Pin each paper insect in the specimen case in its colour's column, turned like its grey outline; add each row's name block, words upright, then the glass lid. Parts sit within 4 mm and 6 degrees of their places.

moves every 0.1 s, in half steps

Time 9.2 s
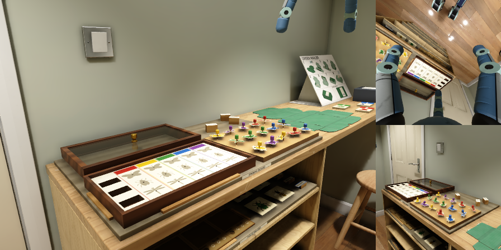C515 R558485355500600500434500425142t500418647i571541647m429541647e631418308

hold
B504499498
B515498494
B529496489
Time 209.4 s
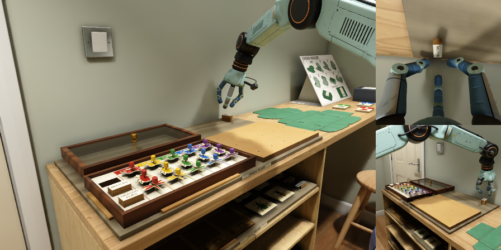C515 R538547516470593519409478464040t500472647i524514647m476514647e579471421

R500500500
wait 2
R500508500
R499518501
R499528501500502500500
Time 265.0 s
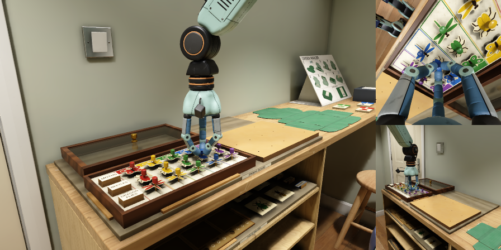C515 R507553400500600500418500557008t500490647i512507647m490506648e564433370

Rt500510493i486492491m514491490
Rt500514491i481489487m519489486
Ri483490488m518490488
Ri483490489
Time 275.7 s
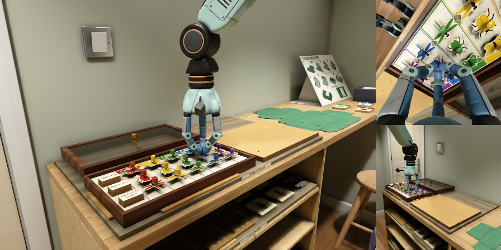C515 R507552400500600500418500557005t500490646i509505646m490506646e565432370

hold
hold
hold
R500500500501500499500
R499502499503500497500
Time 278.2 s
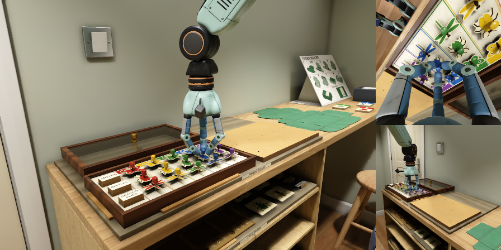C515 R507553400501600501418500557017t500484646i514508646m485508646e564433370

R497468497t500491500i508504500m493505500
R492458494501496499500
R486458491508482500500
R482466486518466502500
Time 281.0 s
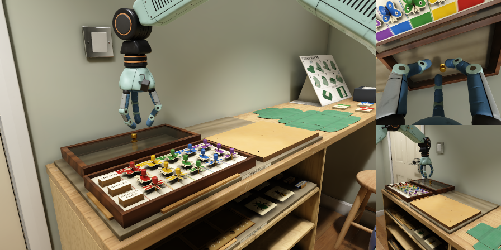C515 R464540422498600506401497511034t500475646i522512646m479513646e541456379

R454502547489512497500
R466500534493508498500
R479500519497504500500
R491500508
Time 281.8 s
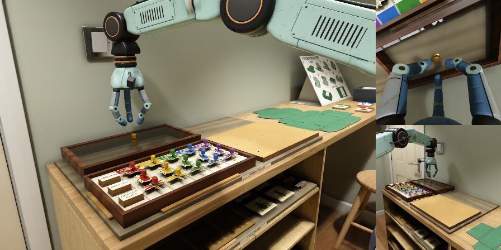C515 R457541430500600500402500518034t500475646i522512646m479513646e532476386

hold
R503510500
R503520500500502500500
R504532502
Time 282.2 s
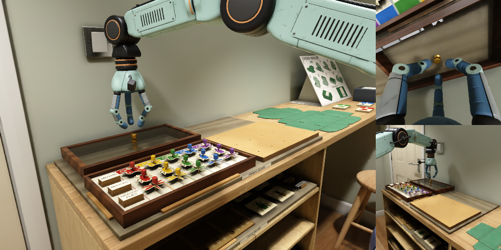C515 R457544430500600500402500519034t500475646i522512646m479513646e532476386

R506538500500502500500
R503534500
R500528500
R500524500
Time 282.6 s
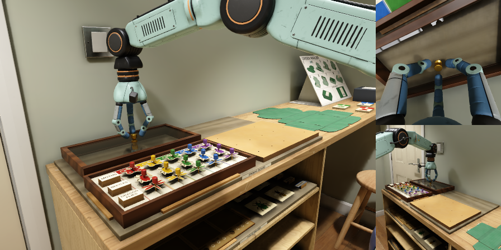C515 R458551430500600500402500520034t500475646i522512646m479513646e532476387

R500518500
R500510500
hold
hold
Rt500505500i496498500m504497500
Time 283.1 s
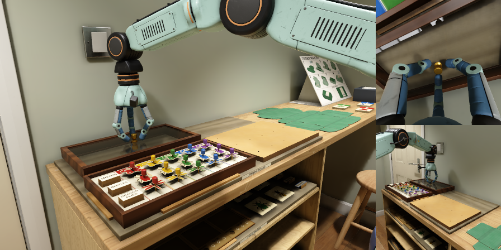C515 R457553430500600500402500520034t500475646i522512646m479513646e532477387

hold
Rt500505500i496498500
Rt500505500i496498500m504498500
Rt500505500i496498500m504498500
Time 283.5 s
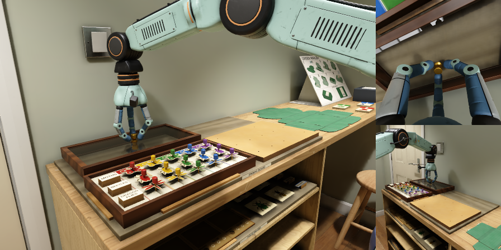C515 R457553430500600500402500520023t500481646i518510646m483510646e532477387

Rt500505500i496498500m504498500
Rt500505500i496498500m504498500
Rt500499500i496498500m504498500
Ri498499500m500499500
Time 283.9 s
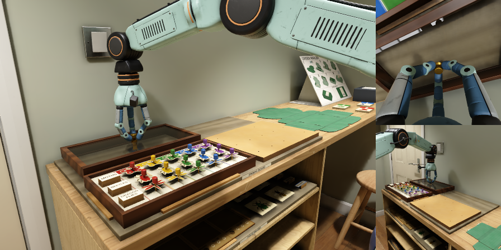C515 R457553430500600500402500520016t500484647i514508647m486508647e532477387

Rt500511495i488493493m512493493
Rt500522489i476486483m524486483
Rt500528483i469482474m532482474
hold
Rt500525484
hold
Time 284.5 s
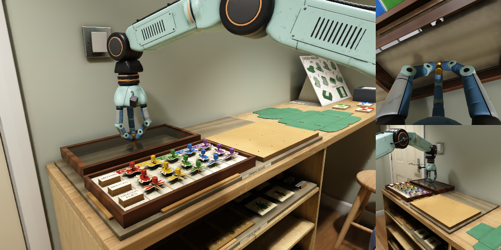C515 R457553430500600500402500520011t500487646i512507646m488507646e532477387

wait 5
R501494499
R501488499
R500476500
R500466500
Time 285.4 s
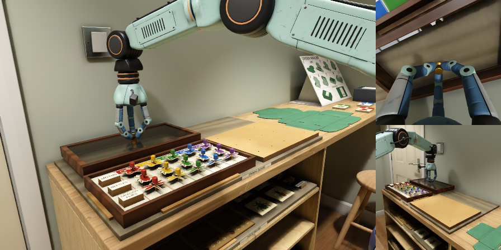C515 R458551430500600500402500520011t500487646i512507646m488507646e532476387

R500452500
R500444500
R504446496
R508454491
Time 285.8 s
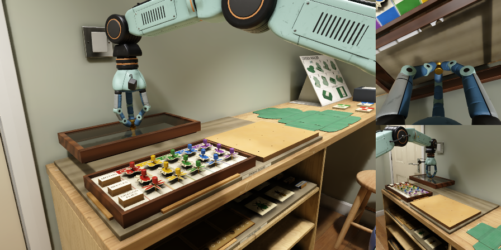C515 R458541429500600500402500520011t500487646i512507646m488507646e533473386

R515464481
R523476472
R533486459
R540490448i469483475m531483475
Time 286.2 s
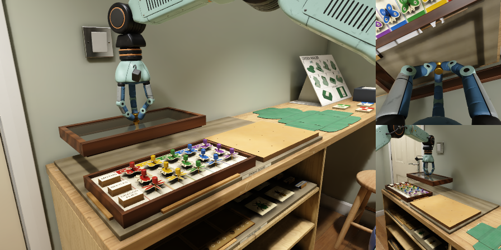C515 R461536425500600500402500520011t500487646i512507646m488507646e538461382

R546494443499502499500
R549496440
R550494436
R550494436
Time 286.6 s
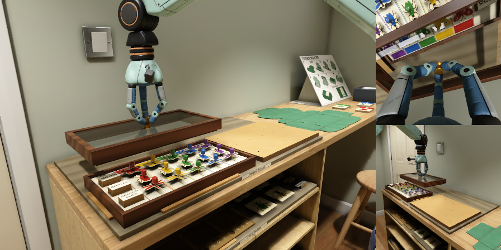C515 R471536412501600499402501520011t500487646i512508646m488507646e547447375

R549494438499500499500
R549496438
R546496440
R543494446499500499500
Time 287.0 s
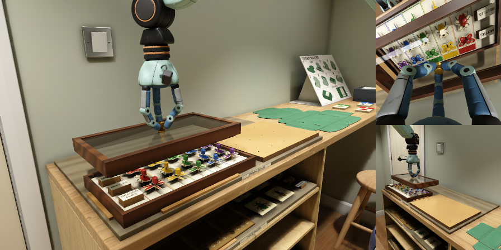C515 R483536397501600499402501520011t500487646i512508646m488507646e556437368

R536498457
R529504466499500499500
R518512476
R509520486
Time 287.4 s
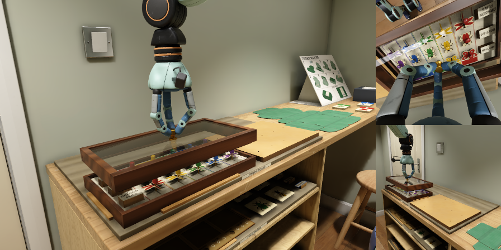C515 R489537390501600499402502520011t500487646i512508646m488506646e561433365

R505520493i469481473m531486475
R503518497499500499500i472482476m528485477
R501516499t500517489i478485480m524486480
R500510500t500495505i504500504m498502504
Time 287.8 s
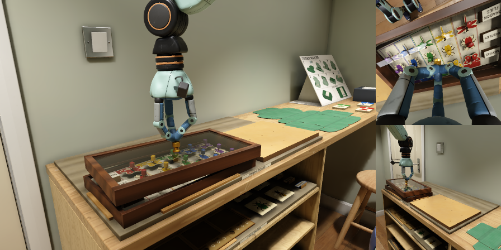C515 R490541388502600498402502520000t500495642i504505642m494503642e559434366

R500504500m498502504
Rt500497504i502500504m499502504
Rt500501502i499498501m501500502
Rt500502502i496497501m502500502
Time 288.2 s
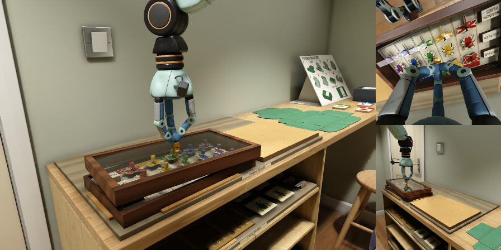C515 R490541388502600498402502520000t500493645i508506647m493503645e560434365

Rt500503501i496497500m503499501
R500506500t500504498i492494495m506497497
R501502501500500500500t500510494i485491490m513493492
R504496502505494503500t500503496i492495493m506497495
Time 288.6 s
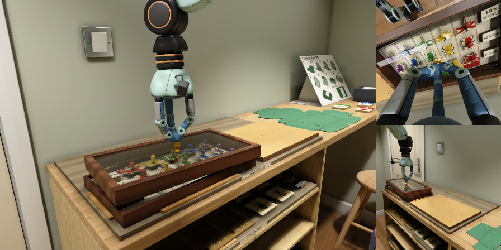C515 R490541388502600498402502520000t500494647i506504647m494503646e560433365

R507492502511488506500t500491500i505502498m494504499
R510492502516484509500t500485500i515508499m486508500
R511494503519480512500t500483501i515508501m486509501
R511496503522478513500
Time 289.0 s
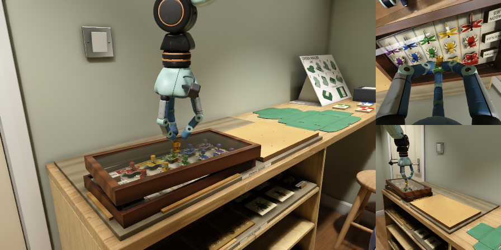C515 R492539389496600508401495511017t500483646i514508646m486508646e566430362

R511496503522478513500
R511496503522480513500i502501500
R512496505522480513500
R511498503519480512500
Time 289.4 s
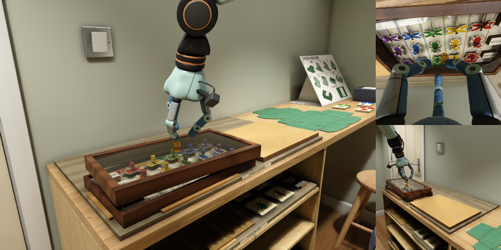C515 R494538391482595524402484491034t500475647i521512647m479513647e573426359

R510498502516482509500
R507498502512488508500
R503498500507492505500
hold
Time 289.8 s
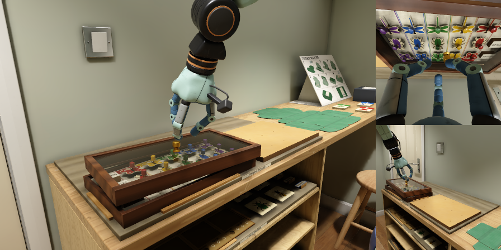C515 R495538391474592530404479479034t500475647i522512647m479513647e577424358

hold
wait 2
R501502501
hold
hold
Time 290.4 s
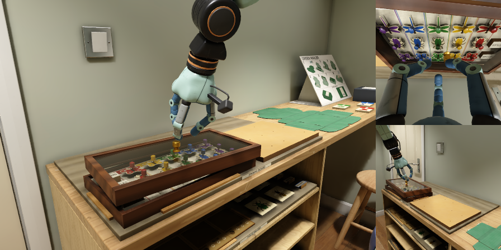C515 R496538391474592530404480479034t500475647i522512647m479513647e577424358

hold
R499502499495508497500
R495502497488518492500
R490502498484522491500
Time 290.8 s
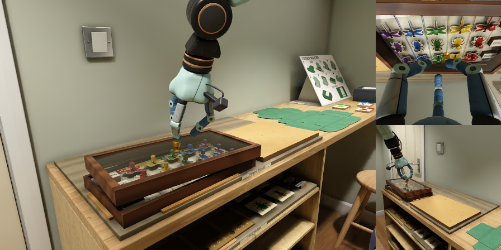C515 R495538391480594527402482489034t500475647i522512647m479513647e575425358

R489504497481524490500
R489502497479524489500
R490502495479524489500
R490504495478526490500
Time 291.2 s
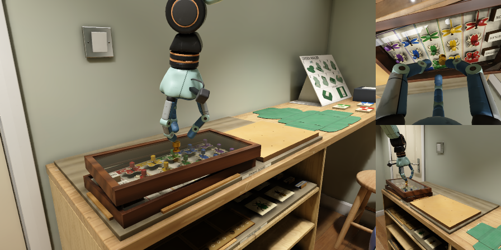C515 R493539389491599515401490509034t500475647i522512647m479513647e569428361

R492504497478526490500
R490504498479524489500
R492508497481522490500
R495516497489514494500
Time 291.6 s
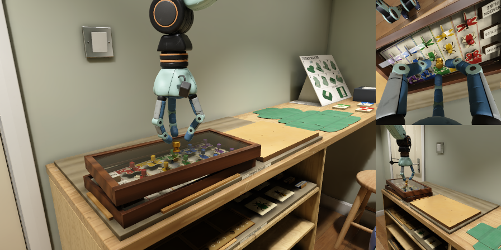C515 R491541388500600501404500527034t500475647i522512647m479513647e562432364

R496522498
R499522499
R500520500
R500512500
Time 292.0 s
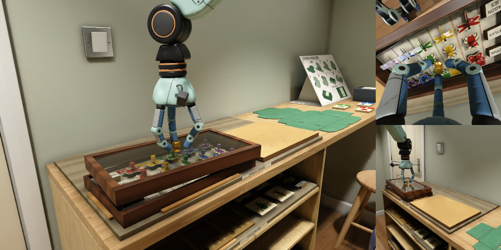C515 R491545388501600500404500528034t500475647i522512647m479513647e560434365

R500504500
hold
Rt500505500i496498500m504497500
hold
Rt500505500i496498500m504497500
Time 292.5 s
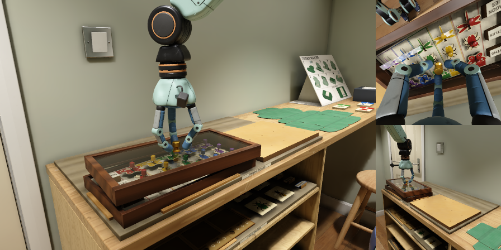C515 R491545388500600500404500528028t500479647i519511647m481511647e559434365

Rt500505500i495497500m505497500
Rt500505500
Rt500505500i495497500m505498500
Rt500505500i495497500m505497500
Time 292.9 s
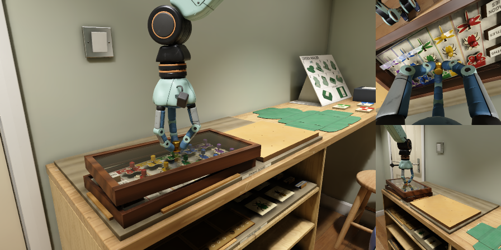C515 R491545388500600500404500528016t500485647i514508647m486508647e559434365

Rt500503500i495497500m501500500
Rt500505497i493496496m507496496
Rt500515491i480489486m520488486
Rt500519488i476486482m525485482
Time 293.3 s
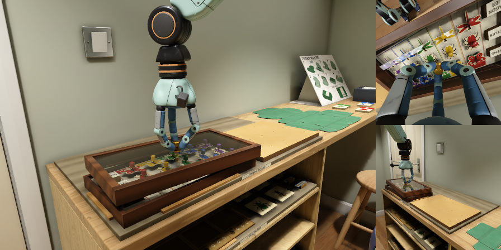C515 R491545388500600500404500528012t500486646i512507646m487507646e559434365

Rm524486483
Rt500518490m524487484
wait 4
R500496500
hold
hold
R500494500
R500492500
R499490499
R499490499
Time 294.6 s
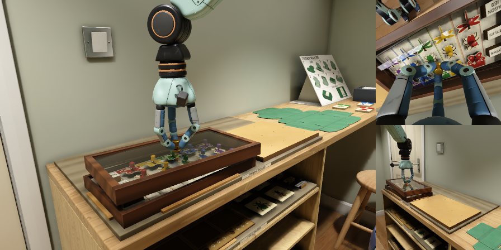C515 R491545388500600500404500528012t500487646i512507646m487507646e560434365

R500490500500498500500
R500490500499496499500t500519489i476486482m525486482
R499488501499494499500t500521487i473484479m528484479
R497490500499494499500t500524485i470483476m530483476
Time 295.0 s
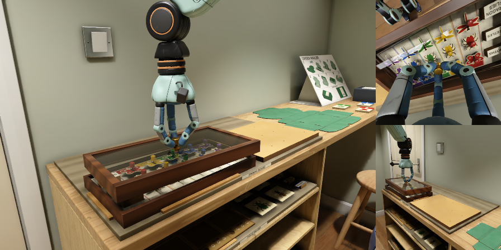C515 R491543388501600500403501526012t500487646i512507646m487507646e560434365

R497492500499494499500t500525484i469482474m532482474
hold
R500496500499496501500
R500494500
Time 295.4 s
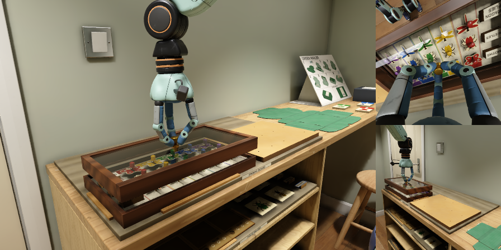C515 R490543388502600499402502521011t500487646i512507646m488507646e559434365

R500494500500498500500
hold
hold
R500496500
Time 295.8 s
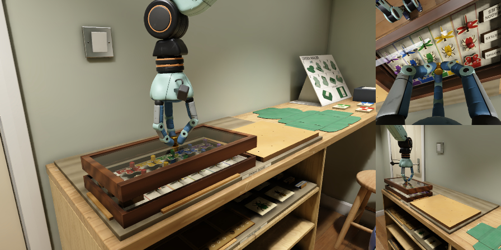C515 R490542388502600499402502520011t500487646i512507646m488507646e559434365

hold
R500500500
R500506500500500497500
R501508499
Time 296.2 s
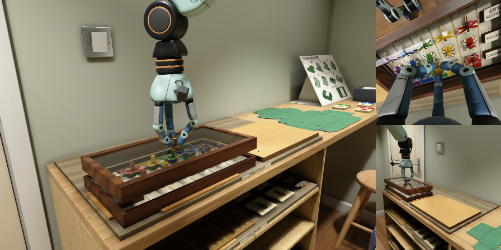C515 R490543388503600499402503520011t500487646i512507646m488507646e559434366

R501506499500502497500
R501506499
R500504500
R499502499
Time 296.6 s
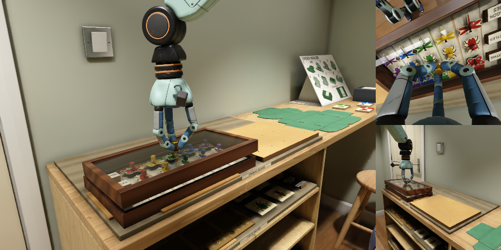C515 R490545388504600499402504521011t500487646i512507646m488507646e557435366

hold
hold
R500496500
R499498501499500501500
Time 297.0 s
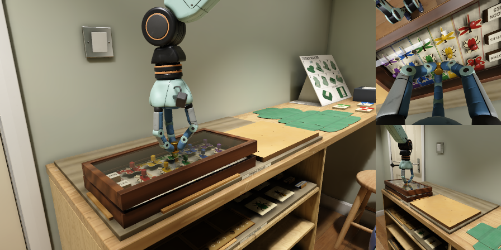C515 R490546388504600499402504521011t500487646i512507646m488507646e557435366

hold
hold
R500496500
R499496501
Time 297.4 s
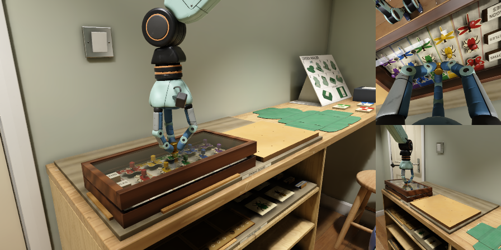C515 R490546388503600498402504521011t500487646i512507646m488507646e557436366

R500496503501500501500
R500496503
hold
R500498500
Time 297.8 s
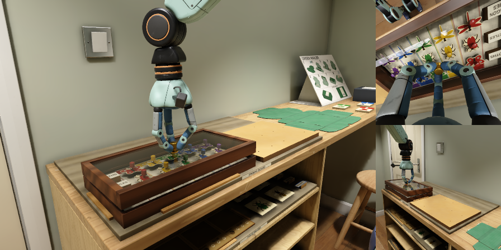C515 R490546388503600499402503521011t500487646i512507646m488507646e557436366

R501500499501500501500
R501500499
R501498499503500503500
R501498499
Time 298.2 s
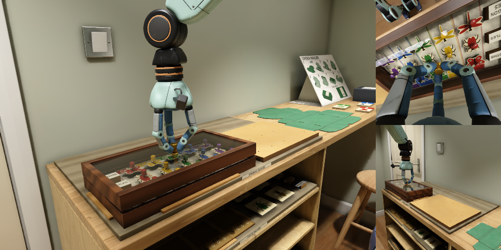C515 R490547388501600500402501521011t500487646i512507646m488507646e557435366

R501498499
R501498499
R501498499501500501500
R501498499t500524485i468483473m531482475
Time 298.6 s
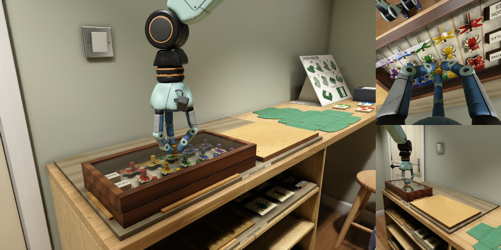C515 R490547388501600501402500521011t500487646i512507646m488507646e558435366

R500498500
R500500500
hold
hold
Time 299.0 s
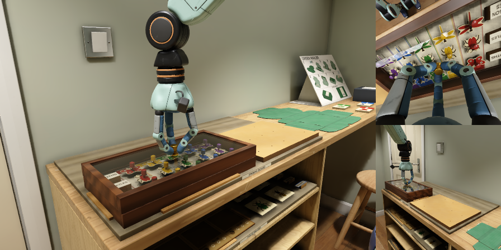C515 R490548388500600501402500521011t500487646i512507646m488507646e558435366

R501502499t500519489i475486481m525486482
Rt500507497i491495495m509495495
R500500500t500499500i501500500m499500500
Rt500497500i502501500m498501500
Rt500495500i504502500m496502500
Rt500493500i506503500m495503500
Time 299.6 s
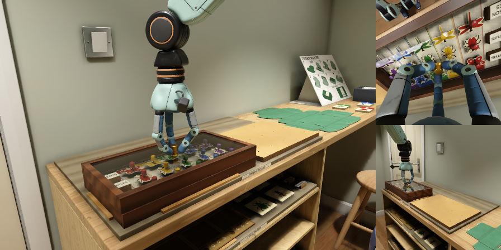C515 R490548388500600501402500521018t500484646i515508646m485508646e558435366

Ri505503500
Ri503502500
R500498500
R500490500
